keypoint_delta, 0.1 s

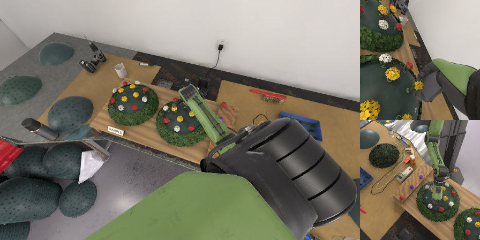R 36 697 526, 21 98 6, -33 2 95, 23, tips 15 28 124, 24 65 126, 6 67 126, -10 40 64. Head -33 60. Camera 939, 0 87 50, 100 0 0

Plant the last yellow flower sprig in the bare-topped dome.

R500501500498499503501499495t500502500i500499500m500499500r500500500 E501500
